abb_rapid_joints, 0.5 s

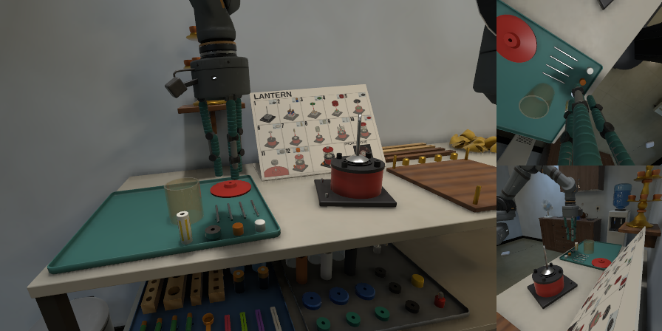R joints -44 64 36 93 -17 60 27, 549 -33 135, 0 -1 -100, -89 -45 1, 32. Torso joints 741. Base. Camera 254 328 286, 55 -78 -30, -83 -55 -7
MoveAbsJ [-43.5,63.9,36.3,92.6,-16.7,60.0,27.0], vmax, fine, tool0;
g_MoveTo 32.2;
Set_torso [740.9];
Set_base [0.0,0.0,0.0];

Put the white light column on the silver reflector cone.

MoveAbsJ [-45.0,53.7,45.7,82.7,-16.3,59.9,38.5], vmax, fine, tool0;
